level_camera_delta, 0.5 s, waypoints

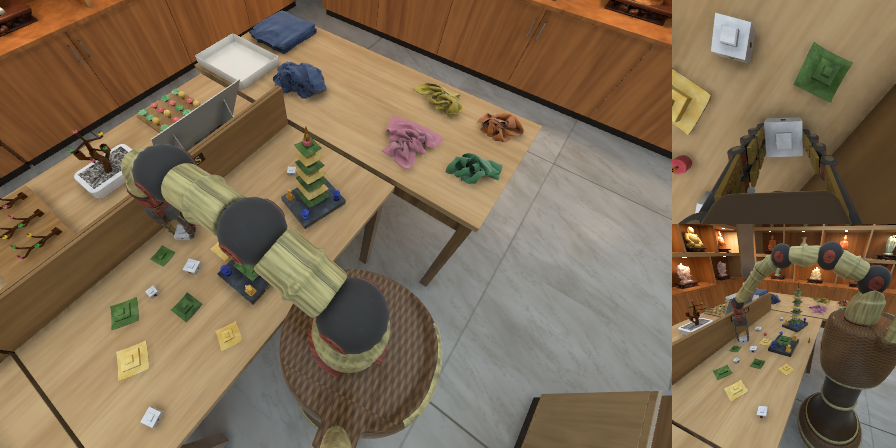R -572 1024 554, 1 100 0, -100 1 -2, 55. Base. Camera 1829, 1 87 50, 100 -1 0

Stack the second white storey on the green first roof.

R503484499500500500490 B500500500
